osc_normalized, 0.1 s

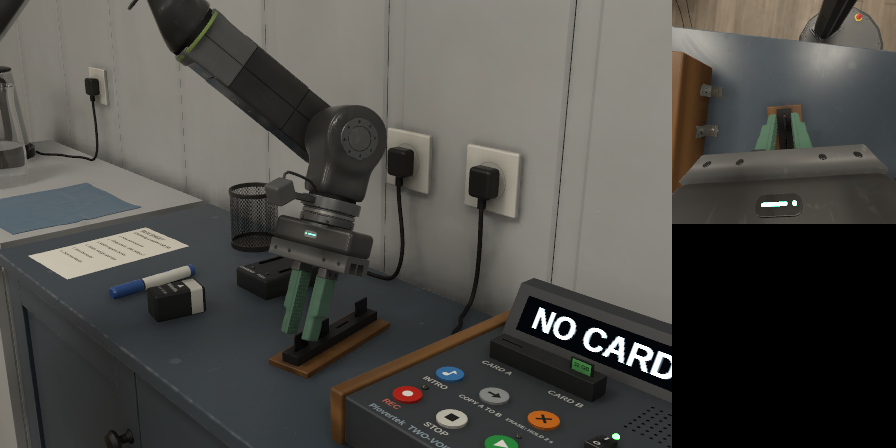R 118 -531 47, -32 21 -92, 54 84 0, 20. Camera -696 -632 436, 95 7 -31, 8 -100 0

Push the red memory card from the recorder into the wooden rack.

[-0.003, 0.000, 0.088, -0.014, -0.001, 0.000, -0.09]
